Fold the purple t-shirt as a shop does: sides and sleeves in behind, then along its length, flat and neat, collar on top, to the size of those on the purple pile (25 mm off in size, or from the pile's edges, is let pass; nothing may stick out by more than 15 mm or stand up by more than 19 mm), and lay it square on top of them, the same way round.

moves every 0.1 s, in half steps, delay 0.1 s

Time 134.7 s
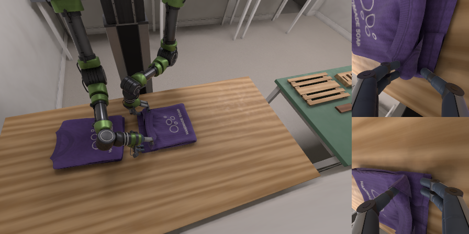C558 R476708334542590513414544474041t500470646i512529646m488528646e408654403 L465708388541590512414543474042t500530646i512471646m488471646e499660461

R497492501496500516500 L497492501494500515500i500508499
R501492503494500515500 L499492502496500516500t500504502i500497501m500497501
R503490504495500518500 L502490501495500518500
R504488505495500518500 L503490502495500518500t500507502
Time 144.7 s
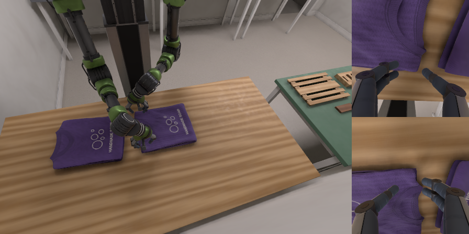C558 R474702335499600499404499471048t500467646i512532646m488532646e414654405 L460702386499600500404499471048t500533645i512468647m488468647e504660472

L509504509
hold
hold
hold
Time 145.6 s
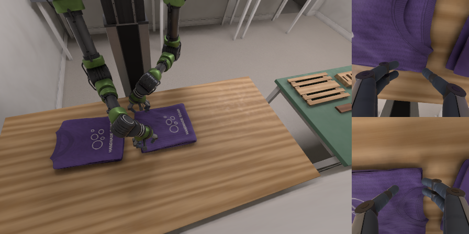C558 R475704336502600501404502471048t500467646i512532646m488532646e414654405 L462704387501600501404502471048t500533645i512468647m488468647e504660473

R503522502 L504522505
R503524502 L505524503
R503524502 L505524503
R503524499499500502500 L504524505
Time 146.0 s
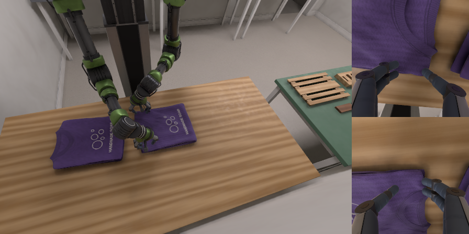C558 R476708336502600501404502471048t500467646i512532646m488532646e414654405 L462708388501600501404502471048t500533645i512468647m488468647e504660474

R503522499 L504524505
R502520501 L504522505
R502516501 L504518505
R502514501 L503512504
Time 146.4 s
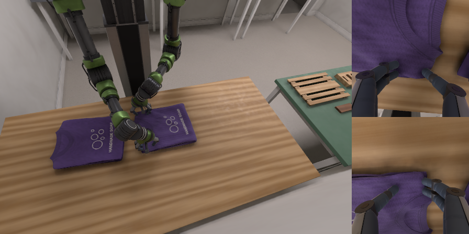C558 R476712335501600501404501471048t500467646i512532646m488532646e415653404 L463712388501600501404502471048t500533645i512468647m488468647e505660475

R502510501 L503510504
R501506503
Rt500499500
hold
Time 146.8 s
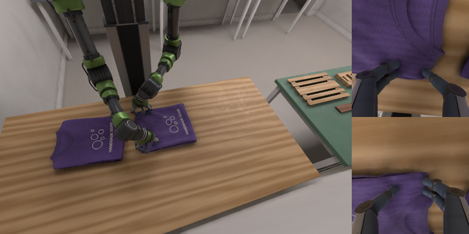C558 R477713335501600501404501471047t500468645i512532646m488532646e415653404 L463713388501600501404502471047t500533645i512469646m488469646e505660476

Li500498501m500499501
Lm500498501
Rt500498500
Rt500503500i500496500m500496500 Lt500496500i500503500m500503500
R499504502t500504500i500495500m500495500 L501506503t500495500i500505500m500505500
R499506502 Lt500495500
Rt500504500i500495500m500495500 L501506503t500495500i500505500m500505500
Rt500504500i500495500m500495500 Lt500495500i500505500m500505500
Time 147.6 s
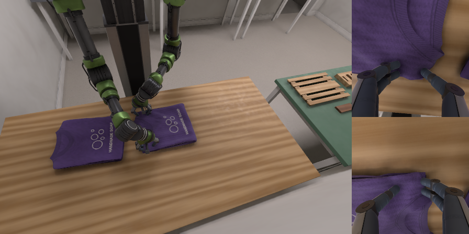C558 R477714335501600501404501471042t500470645i512529646m488529646e415653404 L464713388502600501404502471041t500530646i512471646m488472646e505660475

Rt500504500 Lt500495500m500505500
Rt500504500i500495500m500495500 Lt500495500i500505500m500505500
Rt500504500i500495500 Lt500495500m500505500
Rt500505500m500495500 Lt500495500i500505500m500505500
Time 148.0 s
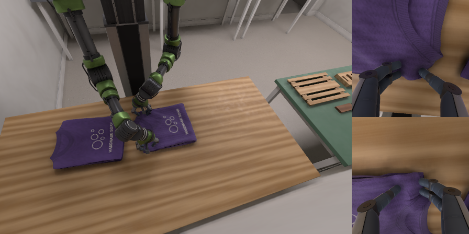C558 R477714335501600501404501471037t500472645i512525646m488526646e415653404 L464713388502600501404502471034t500525646i512474646m488475647e505660476

Ri500495500 Lt500495500i500505500m500505500
Rt500501500i500495500m500495500 Lt500495500m500506500
Rt500499500m500495500 Lt500494500i500502500
Ri500495500m500495500 Lt500494500i500500499m500506500
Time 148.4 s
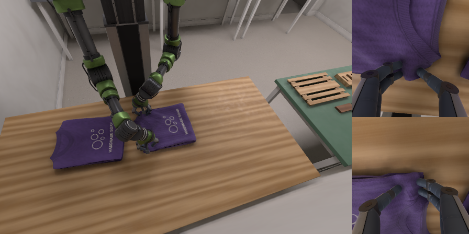C558 R477714335501600501404502471031t500473646i512520647m488523647e415653404 L464713388502600501404502471028t500521646i512476647m488478647e505660476

Ri500495500m500495500 Lt500494500m500507500
Ri500495500m500494500 Lt500494499m500507499
Ri500495500 Lt500493497i500505499m500507497
Ri500494500m500494500 Lt500481491i500515496m500517493
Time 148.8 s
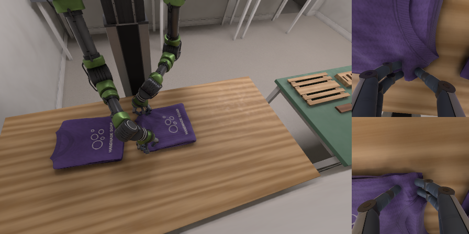C558 R477714335501600501404501471030t500472646i512516647m488520647e415653404 L464713388502600501404502471023t500517646i512475646m488480648e505660475

Ri500494500m500494500 Lt500472484i500523492m500524489
Ri500494500m500494500 Lt500472483i500523492m500524489
Ri500493499m500493499 Lt500477486
Ri500493499m500493499
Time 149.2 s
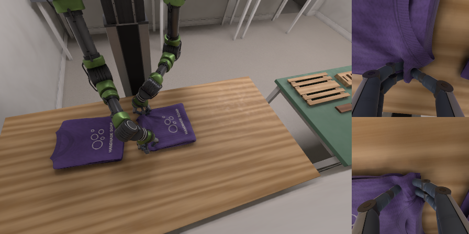C558 R477713335501600501404501471025t500472646i512512647m488516647e415653404 L464714388502600501404502471008t500508642i512482644m488485645e505660475

Ri500493499m500494499
Ri500494500m500494500
Ri500494500m500495500
Ri500494500m500494500
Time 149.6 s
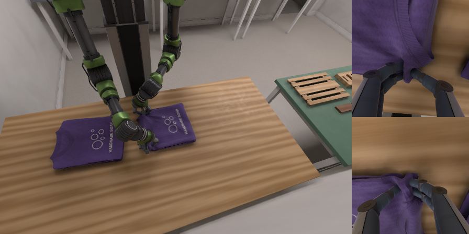C558 R477714335501600501404502471020t500472646i512506647m488511647e415653404 L464714388502600501404502471007t500508642i512482644m488485645e505660475

Rm500494499
Rm500493499
Rt500501500m500493499
Rm500496499
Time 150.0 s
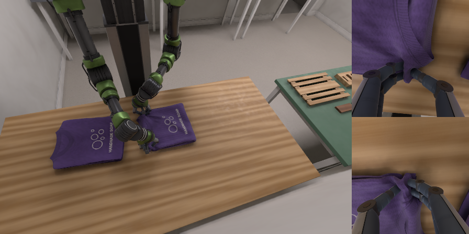C558 R477713335501600501404502471017t500471646i512502648m488507647e415653404 L464714388502600501404502471007t500508642i512482644m488485645e505660475

Rt500514496i500489494m500490495
Rt500526490i500480488m500481489
Rt500533485i500475484m500476485
Ri500478486m500479488
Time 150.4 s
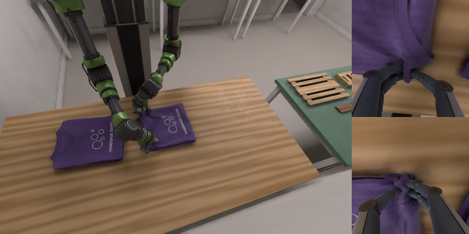C558 R477714335501600501404502471005t500477643i512498645m488501645e415653404 L464714388502600501404502471007t500508642i512482644m488485645e505660476

Rt500527488
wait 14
R499502502 L499502502
R499498502 L499498502
R499492502500500500500 L499492502
R499486502 L499488502
R496480503 L499482502m500523490
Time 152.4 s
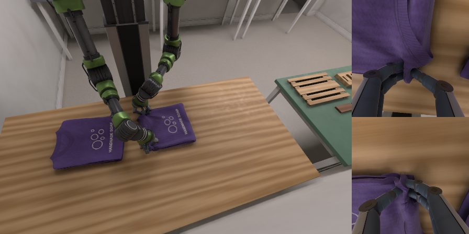C558 R477713335501600501404502471004t500478643i512498645m488500645e415653404 L464713388502600501404502471007t500508642i512483644m488485645e505660475

R496476503499500497500 L496476503500500500500
R497474501 L496472503499500497500
R497472501 L496472503
R497472501502500497500 L497472501500500496500
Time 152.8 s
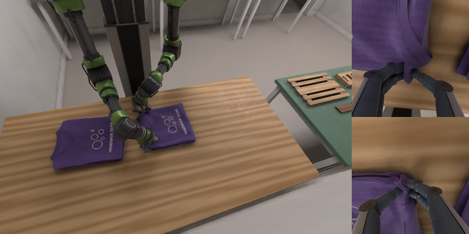C558 R477709335503600500404503471004t500478643i512498645m488500645e415654405 L463709389503600501404503471006t500508642i512483644m488485645e505660475

R497472501503500495500 L496472500502500497500
R496472500502500492500 L496472500503500495500
R496472500502500492500 L496472500502500492500
R496472500502500492500 L495472502502500492500
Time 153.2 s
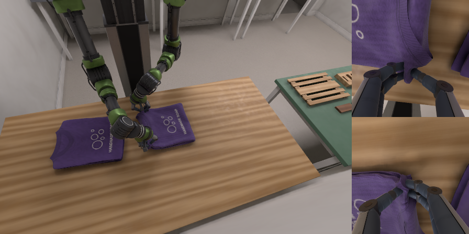C558 R476704335506600502404506471004t500478643i512498645m488500645e414654404 L463704388505600502404506471006t500508642i512483644m488485645e504660473

R496472500502500492500 L495474502502500492500
R496472500502500492500 L495474502502500492500
R496474500501500494500 L495472502502500492500
R496472500503500495500 L496472500502500492500
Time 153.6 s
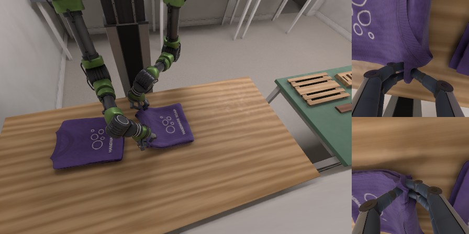C558 R475699335511599503405511471004t500478643i512498645m488500645e413654404 L462699388510599503405510471006t500508642i512483644m488485645e503660471

R496472500503500495500 L496474500503500495500t500478487
R496476500501500494500 L495476502503500495500
R496480500501500494500 L496480500
R496484500 L496484503500500496500
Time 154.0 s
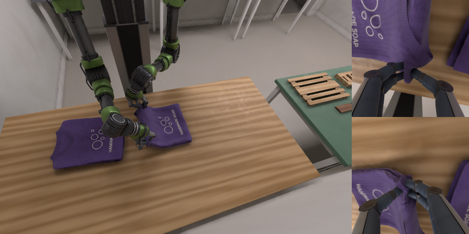C558 R475695334514599504405515472004t500478643i512498645m488500645e412654404 L462695388514599505405515471006t500508641i512483644m488485645e502660467

R497488501 L497488501
R499492502501500498500
Lt500478487
hold
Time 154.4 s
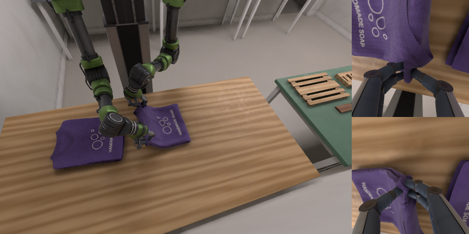C558 R474693334516599505406517472004t500478643i512498645m488500645e412654404 L461692388516599505406517471006t500507641i512483644m488485646e501660466

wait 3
R497496501 L499496502501502498500
R495492497501502498500 L498492499
R488486493501504498500 L496488495501504498500
R485484489499506497500 L495484493501504498500
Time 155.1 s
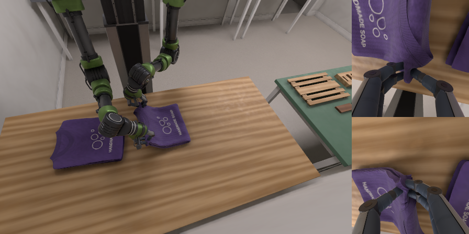C558 R474692334517598505405518473004t500478643i512498645m488500645e412654403 L461692387517598505405517472006t500507641i512483644m488485646e501660464

R484482488499506497500 L495482493499506497500
R484482488499506497500 L493482492499506497500
R483482490501506498500 L494482490499506497500
R484482488501506498500 L496482491502506497500
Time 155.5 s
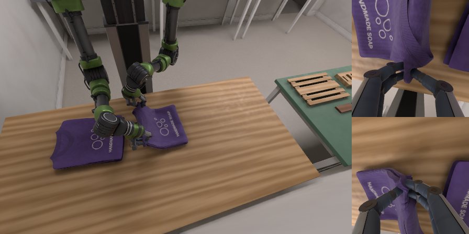C558 R471689332518598504405519476003t500478643i512498645m488500645e411654403 L460689386518598505405519475006t500507641i512483644m488485646e500660462

R487484490501504498500 L497486494
R490486494499504497500 L497488496501504498500
hold
L499496502
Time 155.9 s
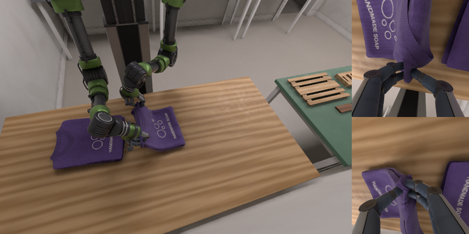C558 R469687330520598504404520479003t500478643i512498645m488500645e410654402 L460686384520598505405520478006t500507641i512483645m488485646e498660459

hold
hold
hold
hold
B500496500
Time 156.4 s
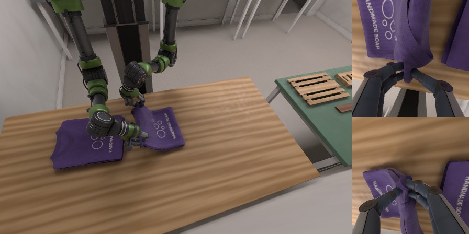C558 R468686330520598504404520479003t500478643i512498645m488500645e410654402 L460686384520598505404520479006t500507641i512483645m488485646e498660458

B499486500
B498472500
R491498500501500498500 B497460500
B496450500
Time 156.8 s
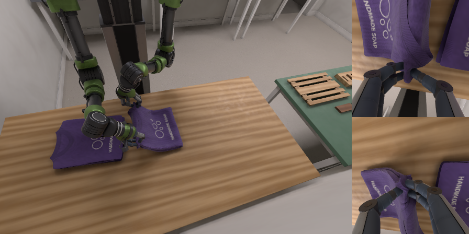C558 R459686327519598504404520479003t500478643i512498645m488500645e399654400 L450686382519598505404520479006t500507641i512483645m488485646e487660456

B496445500
B496445500
B496450500
B497458500
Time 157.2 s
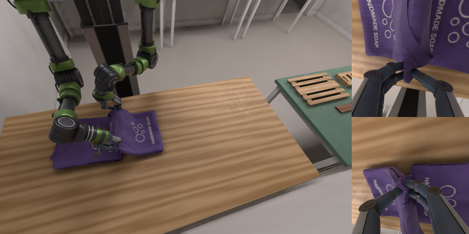C558 R436686322520598504404521479003t500478643i512498645m488500645e381654396 L427686377520598505404521479006t500507641i512483645m488485646e470660452

B498470500
B499484500
hold
hold
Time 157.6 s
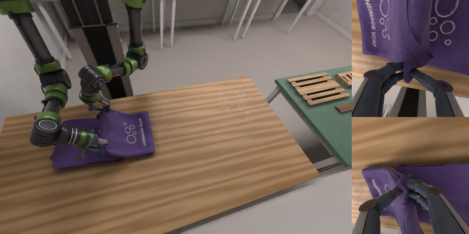C558 R425686319520598504404521479003t500478643i512498645m488500645e368654392 L416686374520598505405521479006t500507641i512483645m488485646e456660449

hold
hold
hold
hold
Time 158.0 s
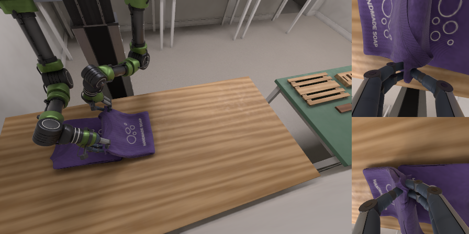C558 R427686320520598504404520479003t500478643i512498645m488500645e368654392 L418686374520598505404520479006t500507641i512483645m488485646e456660449

hold
hold
hold
hold
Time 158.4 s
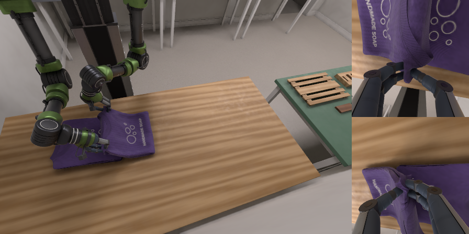C558 R426686320520598504404520479003t500478643i512498645m488500645e368654392 L417686374520598505404520479006t500507641i512483645m488485646e456660448

hold
hold
hold
B500497500
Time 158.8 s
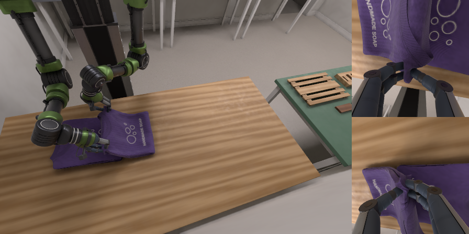C558 R426686320520598504404520479003t500478643i512498645m488500645e368654392 L417686374520598505404520479006t500507641i512483645m488485646e456660448

B499487500
B498473500
B497459500
B496450500
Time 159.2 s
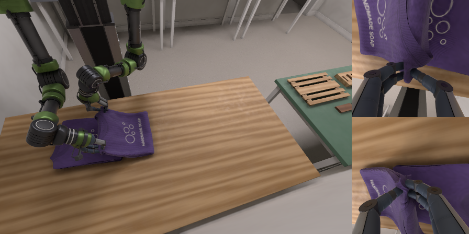C558 R418686318519598504404520479003t500478643i512498645m488500644e357654390 L409686372519598505404520479006t500507641i512483645m488485646e446660446

B496446500
B496448500
B497454500
B497465500
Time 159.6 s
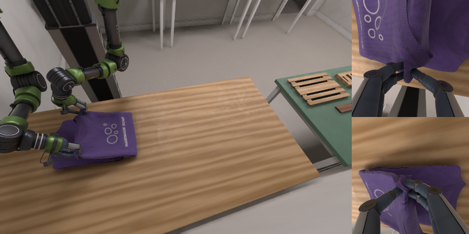C558 R395686312521598504404521479003t500478643i512498645m488499644e340654386 L386686367520598505405521479006t500507641i512483645m488485646e428660442

B498479500
hold
hold
hold
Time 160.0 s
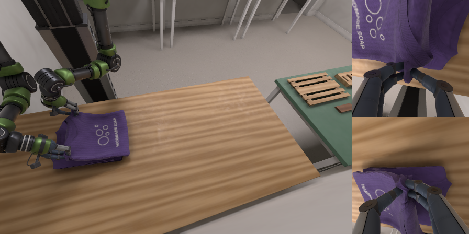C558 R388686311520598504404521479003t500478643i512498645m488499644e330654384 L379686365520598505404521479006t500507641i512483645m488485646e418660440

hold
hold
hold
hold
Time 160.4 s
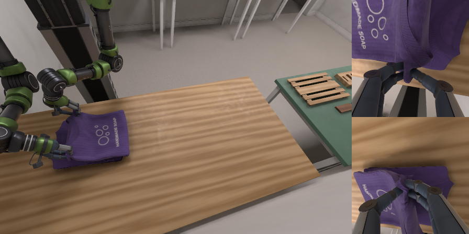C558 R389686311520598504404521479003t500478643i512498645m488499644e330654384 L380686366520598505404520479006t500507641i512483645m488485646e418660440

hold
hold
hold
hold
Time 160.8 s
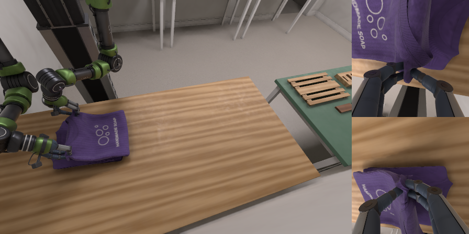C558 R389686311520598504404520479003t500478643i512498645m488499644e330654384 L380686366520598505404520479006t500507641i512483645m488485646e418660440

hold
R495498502 L497500501
R491500500 L495500502
R485502498 L491502500499502502500
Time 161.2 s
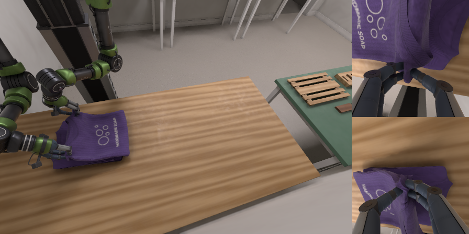C558 R388686311520598504404520479003t500478643i512498645m488499644e330654384 L380686365520598505404520479006t500507641i512483645m488485646e418660440

R480504498499502502500 L489502499
R479506497 L488506498499504502500
R479506497499502502500 L487508499
R481508496501502503500 L487512499499502502500
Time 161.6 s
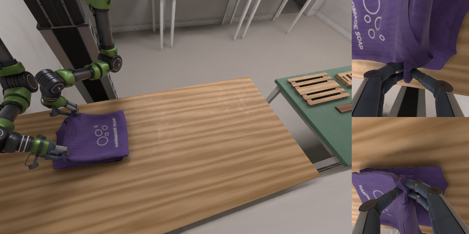C558 R384688310519598504404520480003t500478643i512498645m488499644e329654384 L377687365519598504404520480006t500507641i512483645m488485646e418660439

R483512497501502503500 L488512500498502503500
R485514498500502504500 L488514500497502505500
R487516499499502506500 L491516500497502505500
R488518500499502506500 L491520500499502506500
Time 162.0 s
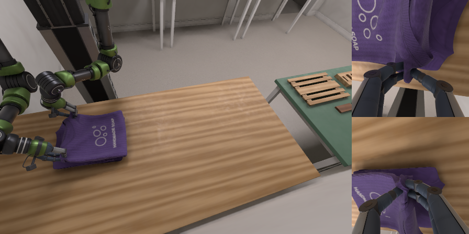C558 R381690309517599504403517481003t500478643i512498645m488499644e328654385 L375690364517599503403517481006t500507641i512483645m488485646e418660440

R490520501497502505500 L493522501499502506500
R493520501497502505500 L493522501499502506500
R493520501 L495520502
R495518502500500504500 L495516502498502503500
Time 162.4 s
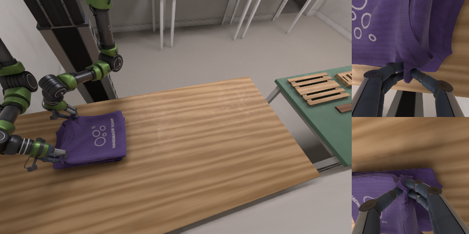C558 R380694309514599502403514482003t500478643i512498645m488499644e328655385 L374694364514599503403514482006t500507641i512483645m488485646e419660441

R496514503 L496512500
R499506502 L497506501
hold
hold
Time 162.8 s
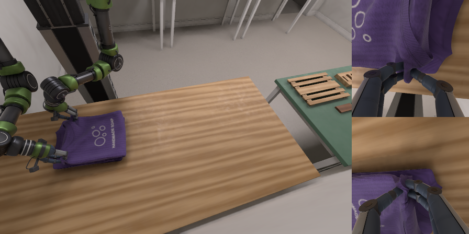C558 R379696309512599502402512482003t500478643i512498645m488499644e328655386 L373696364513599502402513483006t500507641i512483645m488485646e419660442

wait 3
R497500501499502502500 L499502502499500502500
R497502501 L497502501
R495504502499500502500 L496504503501500503500
R493506501499500502500 L495506502
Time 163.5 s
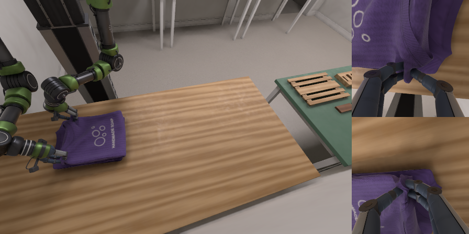C558 R379696309512599502402512483003t500478643i512498645m488499644e328655386 L373696364512599502402512482006t500507641i512483645m488485646e419660442

R489508499500500504500 L493510501500500504500
R488510498500500504500 L490512501
R488512500500500504500 L492512502497500505500
R490514501500500504500 L492514502497500505500
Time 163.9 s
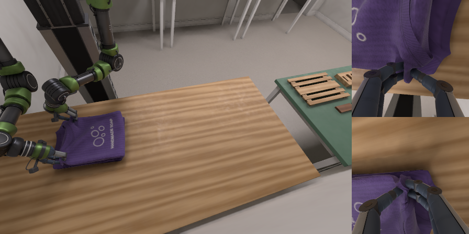C558 R377698308509600502402510482003t500478643i512498645m488499645e327655386 L372698364510600502402510482006t500507641i512483645m488485646e419660442

R490516501499500506500 L494514503499500506500
R491516500 L495516502
R493516501498500503500 L495516502500500504500
R495516502498500503500 L495518502500502504500
